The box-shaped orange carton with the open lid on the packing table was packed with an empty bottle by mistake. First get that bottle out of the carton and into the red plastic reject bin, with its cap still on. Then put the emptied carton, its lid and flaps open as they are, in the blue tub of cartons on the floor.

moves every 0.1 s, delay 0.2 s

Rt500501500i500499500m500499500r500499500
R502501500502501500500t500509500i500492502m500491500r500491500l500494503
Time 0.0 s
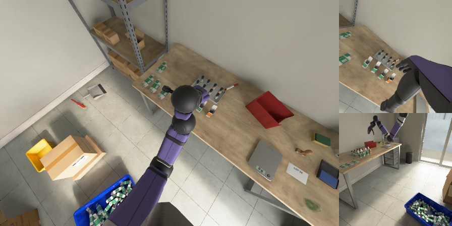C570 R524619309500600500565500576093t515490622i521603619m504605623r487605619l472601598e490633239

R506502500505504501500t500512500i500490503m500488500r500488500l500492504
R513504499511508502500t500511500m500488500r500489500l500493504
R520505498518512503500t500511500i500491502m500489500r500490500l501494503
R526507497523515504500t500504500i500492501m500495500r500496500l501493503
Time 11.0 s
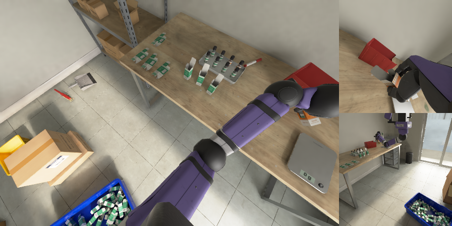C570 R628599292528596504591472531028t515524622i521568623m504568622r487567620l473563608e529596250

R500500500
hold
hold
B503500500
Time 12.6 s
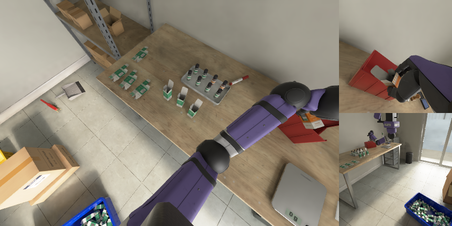C570 R629599291527596501591474534028t515524622i521568623m504568622r487567620l473563608e529594247

B536500500
B524500500
B511500500
hold
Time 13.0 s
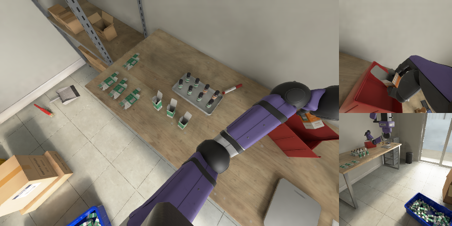C569 R629599291527596501591474534028t515524622i521568623m504568622r487567620l473563608e530594248

hold
hold
hold
hold
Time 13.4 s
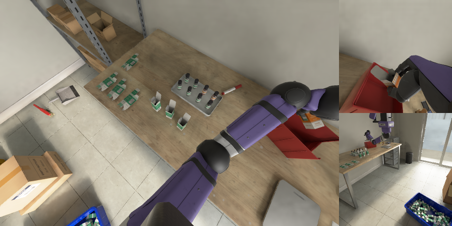C570 R629599291527596501591474534028t515524622i521568623m504568622r487567620l473563608e531594250

hold
R504504496497498501500
R509509491492497501500
R517516484486494502500
R520522482482492502500
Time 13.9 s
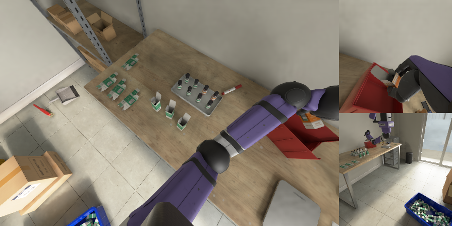C570 R630600290526596500590475535028t515524622i521568623m504568622r487567620l473563608e532594249

R521527481479491502500
R518528484478490501500
R514529489478490500500
R512528492479490499500
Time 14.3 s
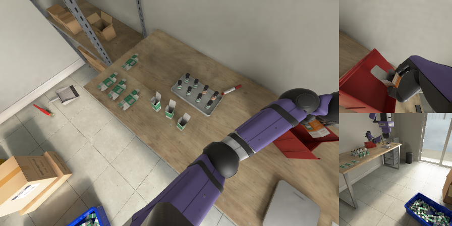C570 R637608283525595480587487548028t515524622i521568623m504568622r487567620l473563608e536590247

R509526495479490498500
R508522496479490497500
R506518497479490496500
R505514497479491495500
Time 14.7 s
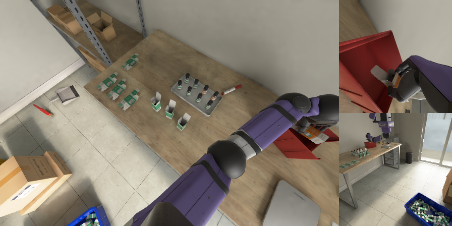C570 R642619278530585456579503561028t515524622i521568623m504568622r487567620l473563608e537585248

R503508497481492495500
R502504498484493495500
R502501498486495494500
R502499498487496493500
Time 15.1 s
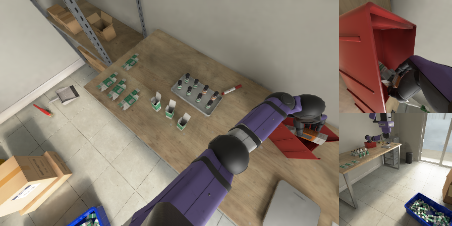C570 R645624276541567439572518567028t515524622i521568623m504568622r487567620l473563608e537581251

R502496499488496493500
R501495498488497493500
R501493497490498493500
R501490499492498493500
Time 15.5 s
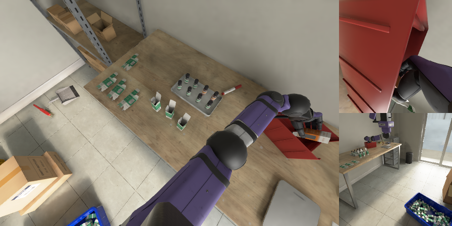C570 R646623275551551431569524568028t515524622i521568623m504568622r487567620l473563608e535580253

R501486500497499497500
R499482501504501502500
R499476503513504508500
R498475503520506512500
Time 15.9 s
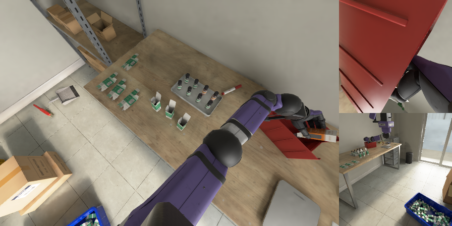C570 R647619274556539427570526567028t515524622i521568623m504568622r487567620l473563608e534581255

R497471503526507512500
R496473502528506511500
R495477499526501508500
R495480497523495505500
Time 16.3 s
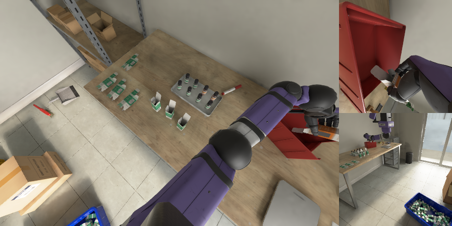C570 R645608276543567439572516568028t515524622i521568623m504568622r487567620l473563608e538577252

R495484496519492502500
R496489496513493501500
R498494497509495501500
R499495499507496501500
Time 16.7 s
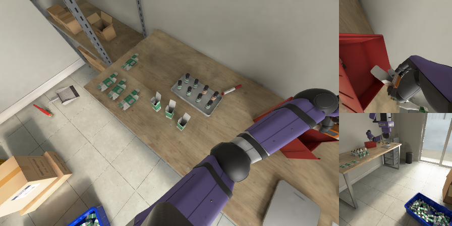C570 R643602276541583462567501574028t515524622i521568623m504568622r487567620l473563608e539586245

R499495498507497500500i499494499m500499500r501498499
R500494499507496500500
R499495499507496500500
R499495497506496500500
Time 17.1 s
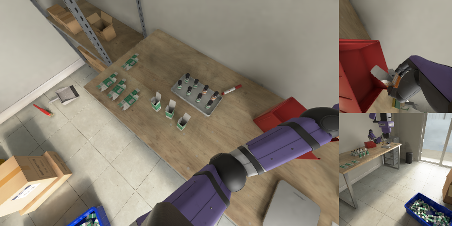C570 R643599276542587474563493577028t515524622i521568623m504568622r488567620l473563608e540593238

R497496499507496500500t500509498r499500500
R497496499508496501500
R497495498510495501500
R497493498511493501500
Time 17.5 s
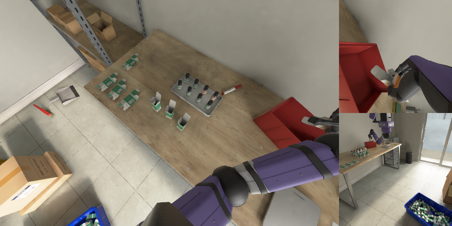C570 R642597275544588483559486580028t515525622i521568623m504568623r488567619l473563608e542597228

R497492497512492502500
R497492497512492502500
R497492498512493501500
R497492498512493501500
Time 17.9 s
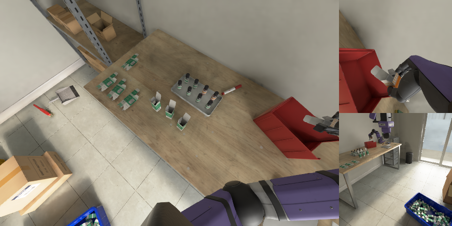C570 R641594275544590498553476582028t515525622i521568623m504568623r487567620l473563608e548594219

R498493498510494501500
R500495498506496501500
hold
hold
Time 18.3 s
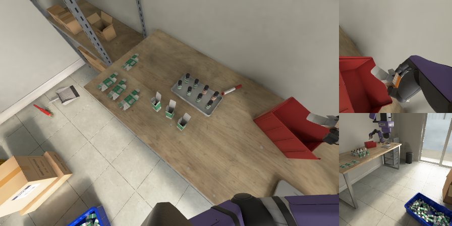C570 R640591274542589516545464582028t515525622i521568623m504568623r487567620l473563608e550591212

hold
R503499502502505502500
R506499505504510503500
R511498510507517505500
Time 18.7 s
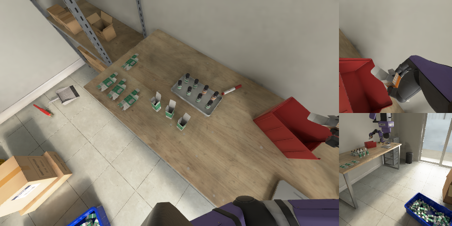C570 R640591274542589518544463582028t515525622i521568623m504568623r487567620l473563608e550591211

R516497511509523506500
R516497512509524507500
R514497511508522506500
R512497509507520505500
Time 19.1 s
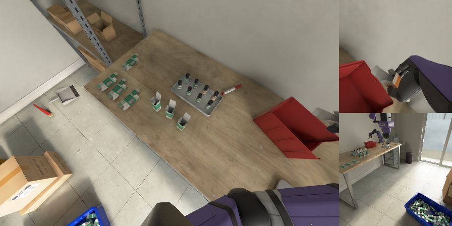C570 R644590277539590517563460567028t515525622i521568623m504568623r487567620l473563608e548594217

R510498507505517504500
R507499505503512503500
R504499502501506501500
hold
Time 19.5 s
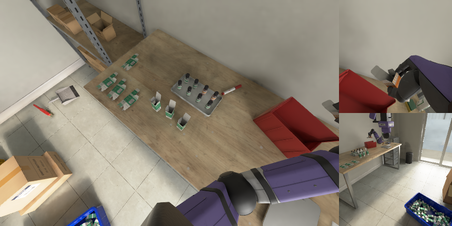C570 R649589281536592517581461543028t515525622i521568623m504568623r487567620l473563608e544595227

hold
hold
hold
B497500500
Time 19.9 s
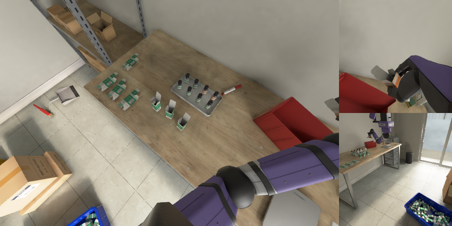C570 R650589282535592516584461538028t515525622i521568623m504568623r487567620l473563608e544594230

B493500500
B486500500
B480500500
B474500501
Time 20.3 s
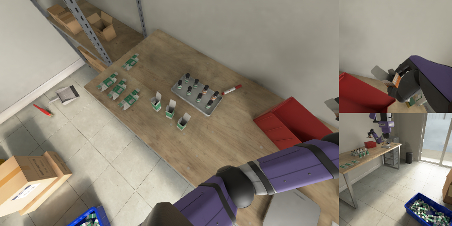C570 R650589282536592516584461538028t515525622i521568623m504568623r487567620l473563608e543594230

B468499501
B462499501
B457500500
R499501499 B452500500
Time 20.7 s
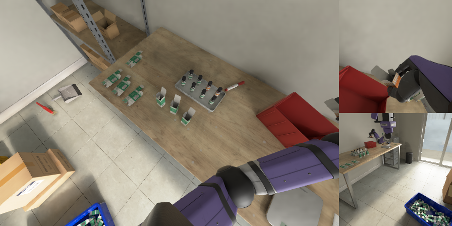C569 R650589282536592516584461538028t515525622i521568623m504568623r487567620l473563608e544594230

B447499501
B442499501
B438499501
B434499501
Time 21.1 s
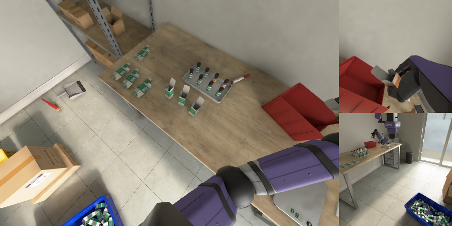C570 R650589282536592516584461538028t515525622i521568623m504568623r487567620l473563608e543594230

B431499501
B428499501
B426499501
B424500501
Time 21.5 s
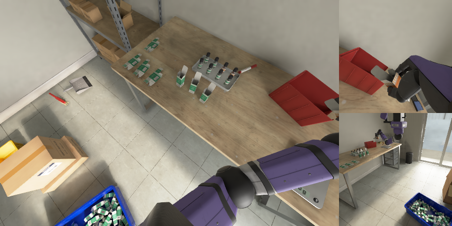C570 R650589282536592516584461538028t515525622i521568623m504568623r487567620l473563608e541594227

B422500501
B420499501
B420499502
B420499502
